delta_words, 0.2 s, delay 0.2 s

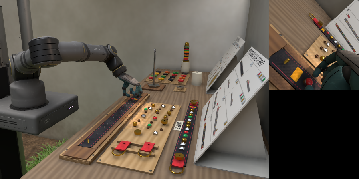R -6 332 988, 0 100 1, 95 0 -32, 11, tips 14 21 91, 15 53 92, 5 37 56. Base. Camera 1140, 0 28 96, 100 -1 0

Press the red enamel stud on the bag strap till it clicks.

R left 17 down 4 away 5 open 5t499498500i499506500m500500506 B500500500
